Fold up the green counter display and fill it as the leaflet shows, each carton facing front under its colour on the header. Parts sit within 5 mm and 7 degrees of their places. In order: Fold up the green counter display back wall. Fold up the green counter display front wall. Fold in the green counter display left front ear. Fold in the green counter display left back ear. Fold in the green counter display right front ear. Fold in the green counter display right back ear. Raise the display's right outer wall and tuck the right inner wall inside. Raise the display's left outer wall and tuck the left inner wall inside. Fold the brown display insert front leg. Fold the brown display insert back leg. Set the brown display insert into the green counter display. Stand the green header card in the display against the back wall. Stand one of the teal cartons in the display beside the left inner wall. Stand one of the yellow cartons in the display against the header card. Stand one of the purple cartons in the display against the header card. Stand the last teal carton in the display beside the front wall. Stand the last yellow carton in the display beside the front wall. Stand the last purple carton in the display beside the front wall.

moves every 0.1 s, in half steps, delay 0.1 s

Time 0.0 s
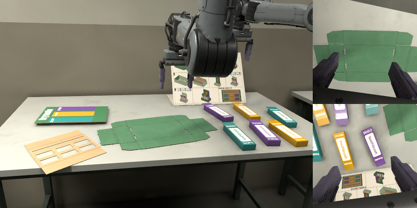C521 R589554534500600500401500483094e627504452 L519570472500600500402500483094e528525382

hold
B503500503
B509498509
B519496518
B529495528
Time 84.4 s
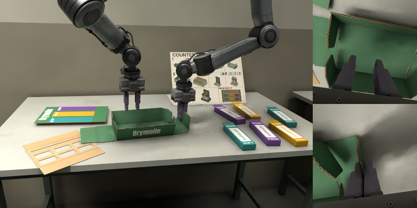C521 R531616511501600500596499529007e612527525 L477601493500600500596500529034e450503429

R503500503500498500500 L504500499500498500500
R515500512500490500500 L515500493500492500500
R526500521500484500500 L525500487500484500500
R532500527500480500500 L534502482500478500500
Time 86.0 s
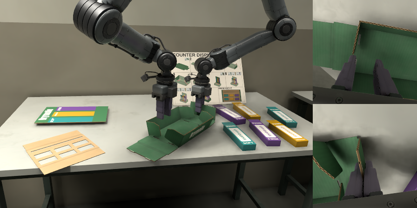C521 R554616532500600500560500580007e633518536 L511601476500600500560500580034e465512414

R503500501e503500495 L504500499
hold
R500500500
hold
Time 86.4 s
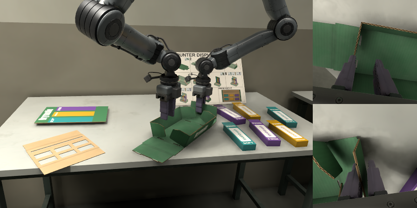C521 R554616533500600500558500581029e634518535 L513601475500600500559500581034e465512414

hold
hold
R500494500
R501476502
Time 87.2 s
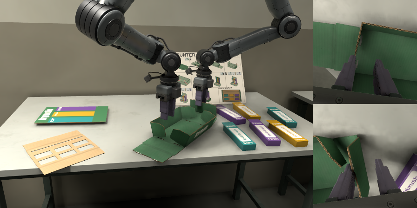C521 R554604533500600500558500581040e638515534 L513601475500600500559500581034e465512414

hold
hold
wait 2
R497500499
R497500497
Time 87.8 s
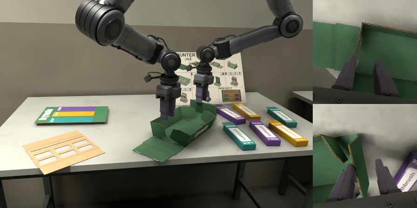C521 R554603533500600500558500581040e638515534 L513601475500600500559500581034e465512414

hold
hold
R482500472500500500530 L483512468502500499466
R465500444 L464524436
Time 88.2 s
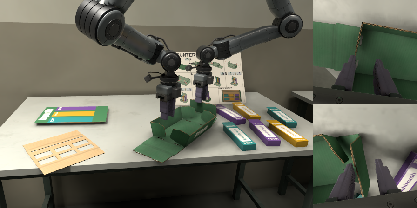C521 R553603530500600500559500581040e637516536 L512602473501600501559499581034e463510412

R456502430 L448528420502500499500
R463504439 L449530428503500497500
R475526458e460520505 L453544442503500497500
R484548472e469516489 L457556453504500499500
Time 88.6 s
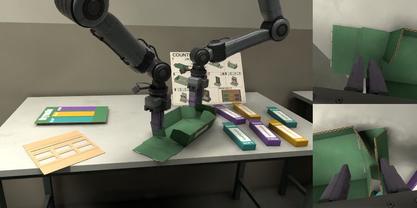C521 R545606518500600500558500581069e627521541 L500610457502600502559497581000e457499401

R495564485e472514486 L477540474
R497570492e474512485 L493514492
R499562498
R499544498
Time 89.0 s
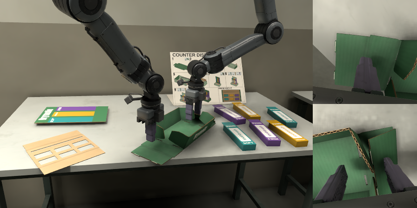C521 R544620515501600500558500581069e621524538 L497615454502600503559496581000e457498400

R501528502
R501518502
R501512502
R501516502 L500504500
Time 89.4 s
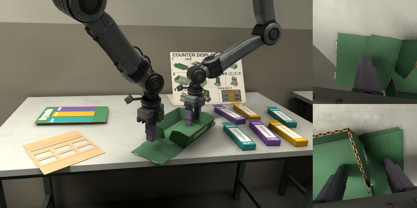C521 R544623515501600500558499581069e619524538 L498615454502600503559496581000e457498400

R501518502 L501528504496500501500
R501520502 L504550507495500504500
L504538507497500503500
hold
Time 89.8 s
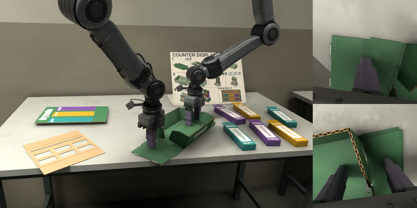C521 R544623515502600502558498581069e618525538 L498623455500600501559499581000e459504405

hold
hold
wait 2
L497498499
L496498499
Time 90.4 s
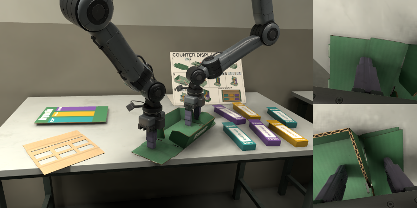C521 R544623515502600502558497581070e618525539 L498623455500600501559499581000e459504405

hold
hold
hold
R501516502 L506458500500500500540
R501512502 L515418501500498500540
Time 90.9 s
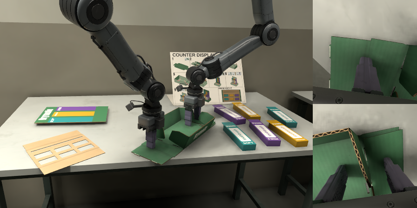C521 R544623515502600502558497581069e618525539 L498622455500600501559499581000e458502403

L527414512498496501540
L543432528498498501540
L559462546500498500540
L564494554500498500531
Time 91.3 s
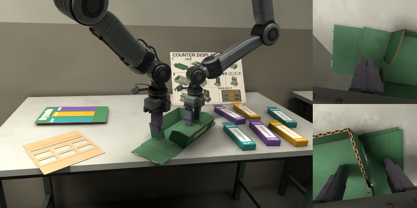C521 R544623515502600502558498581070e619525538 L505605459500600500558500582017e459503403

L544526538500498500500
L515550512
L499558496
L498552501
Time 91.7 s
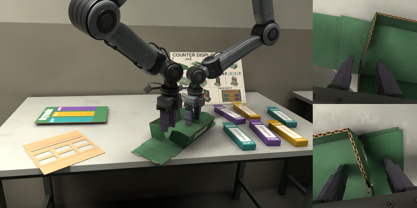C521 R544623515502600501558498581070e619524538 L513612465500600500556500583041e463509410

L498532501
hold
hold
hold
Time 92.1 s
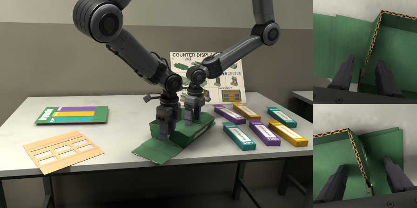C521 R544623515502600501558498581070e619524538 L513618465500600500556500583041e464510411

L504500501500500500464
L507500502
L506500500
hold
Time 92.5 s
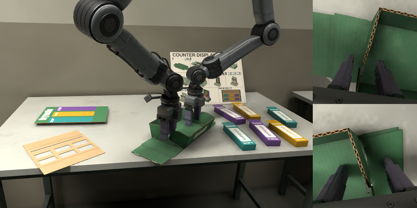C521 R544623515502600501558498581069e619524538 L514618466500600500556500583041e464511412

hold
hold
L501500502
L501500504
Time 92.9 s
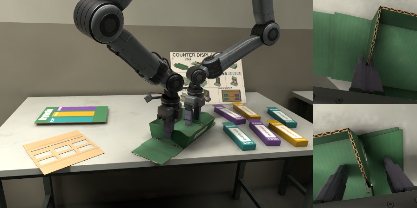C521 R544623515502600501558498581070e619524538 L514618465500600500557500583002e465511412

L501500504
hold
L499506503
L497514503
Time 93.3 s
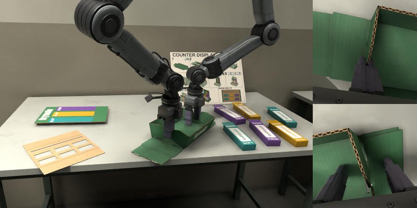C521 R544623515502600501558498581070e619524538 L514618466500600500557500582003e465511412

L494520502
L495520504
L496522501
L494524500
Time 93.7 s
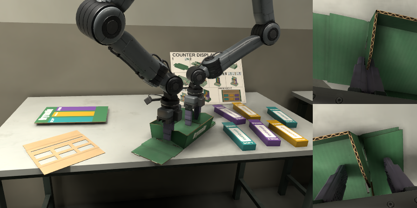C521 R544623515501600501558498581069e619524538 L514621467500600501557499582006e466512414

L491526499
L491526497
L491524497500500500497
R500512500 L493522498
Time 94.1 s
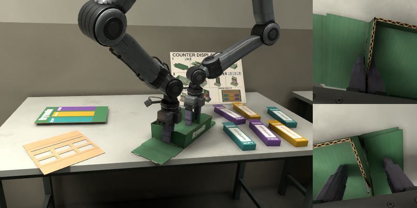C521 R544623515502600501559498581069e618524538 L514623467500600500557499582007e466513415

R500504500 L493520498
R500496500497500503470
R500490500
R500480500
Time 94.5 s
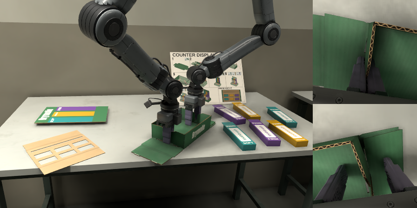C521 R544622515501600501558499581070e620524539 L514624467500600500557499582007e466513415

R500464500
R500446500
R498430501
R498420501
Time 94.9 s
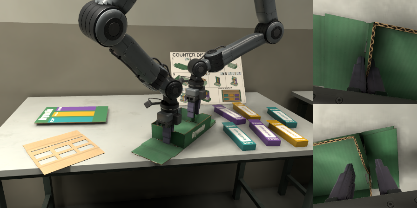C521 R544611515500600500559500581040e624522541 L514624467500600500557499582006e466513415

R500418500
R500426500
R500456500
hold
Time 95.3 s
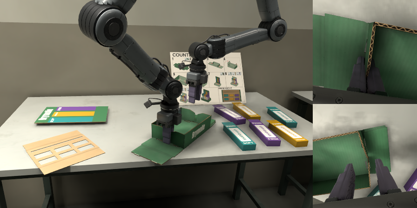C521 R544596515500600500559500581040e627520543 L514624467500600500557499582006e466513415

R500500500
hold
R500506500
R507538489
R513572481e487508494
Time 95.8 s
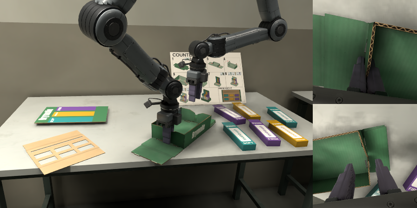C521 R544597515500600500559500581040e627520544 L514624467500600500557499582006e466513415

R508580487
R501568491500498500500
R496544495
R496520493
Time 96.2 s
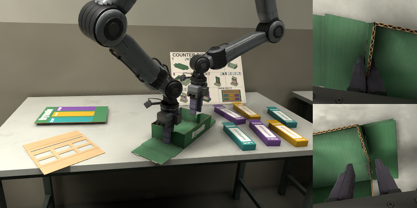C521 R545613512501600500558499582040e623523541 L514624467500600500557499582006e466513415

R492506490
R489502487
R489500487
R492498488
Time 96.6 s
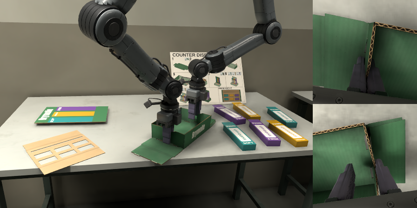C521 R543615510500600500558500582040e620524540 L514624467500600500557499582006e466513415

R494494494
R497486497
R499460498
R501434502
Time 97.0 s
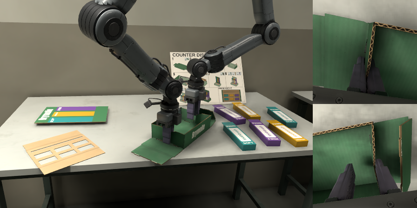C521 R542612508500600500558500582040e620524542 L514624467500600500557499582006e466513415

R502420506
R504424507
R504452505
hold
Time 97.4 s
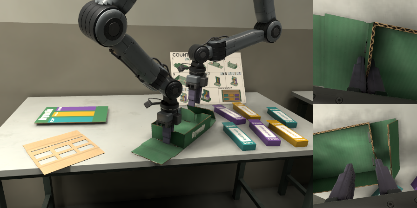C521 R543596509500600500558500582040e624522546 L514624467500600500557499582006e466513415

hold
hold
R513502527492500509460
R529506556487500517500
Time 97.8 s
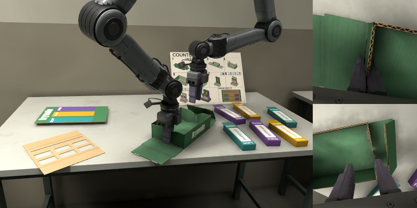C521 R543595510499600499558501582040e628520543 L514624467500600500557499582006e466513415

R546514569487498519500e599448423
R542518568488498521500e572454449
R542524568486498521500e548462473
R542530564484498522500e534472499
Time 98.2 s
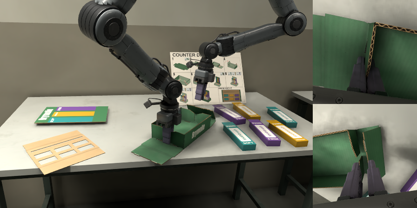C521 R552598524484598489556518581001e644510531 L514624467500600500557499582006e466513415

R539544553484498522500e523480518
R532560540486498521500e508492525
R516576516490500516500e487510511
R496584493e466530494
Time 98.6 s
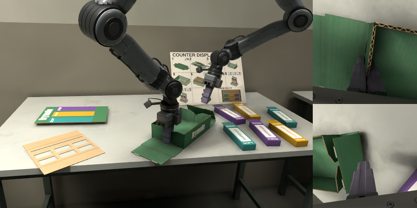C521 R560610535470593478550535579000e646509534 L514624467500600500557500582006e466513415

R482568478e462532487
R485542480500500500500e473522488
R491518486
R490504489
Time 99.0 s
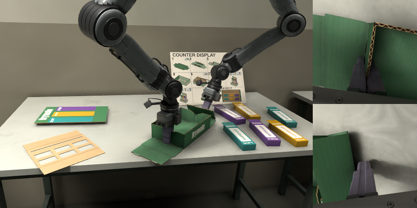C521 R557623531468592477550537578000e640514532 L514624467500600500557499582006e466513415

R492496490497498503500
R493490492490498508500
R493488492483498512500
R492488490479496513500
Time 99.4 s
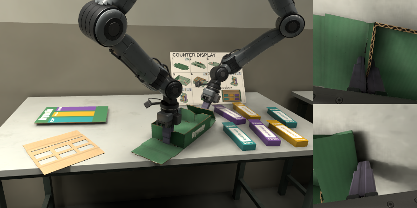C521 R555621529464589472548543577000e640514533 L514624467500600500557500582006e466513415

R489490487478496516500
R487492485477496518500
R487488481478496516500e484510509
R485480480484498509500
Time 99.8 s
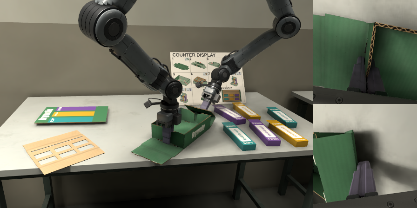C521 R553619526455578457539561569000e637516537 L514624467500600500557500582006e466513415

R488484483491498505500
hold
hold
R500500500
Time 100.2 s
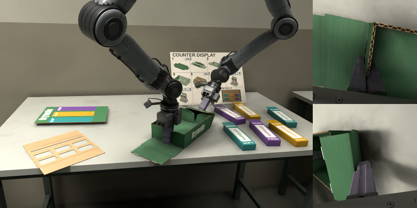C521 R551617523453574452536566566000e637516537 L514624467500600500557499582006e466513415

hold
R497496499
R492486494
R487478487498500501500
R487480485495500504500
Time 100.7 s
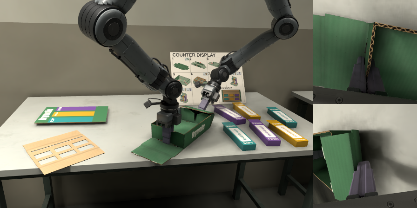C521 R550615522453574452536566566000e637516536 L514624467501600501557499582006e466513415

R487482487494498508516
R489478491496496518500
R490474495497498522532
R494478494498500513500
